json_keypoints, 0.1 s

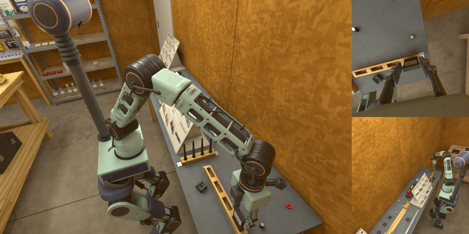R 354 -437 949, 0 0 -100, -2 -100 0, 58. Base. Camera 114 -658 1590, 18 77 -61, 95 -30 -9
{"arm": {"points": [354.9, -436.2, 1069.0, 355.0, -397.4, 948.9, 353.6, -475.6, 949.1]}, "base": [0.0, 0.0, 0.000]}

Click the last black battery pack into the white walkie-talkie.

{"arm": {"points": [354.7, -436.3, 1069.5, 354.5, -415.0, 949.5, 353.7, -458.3, 949.6]}, "base": [-0.2, 0.2, 0.000]}
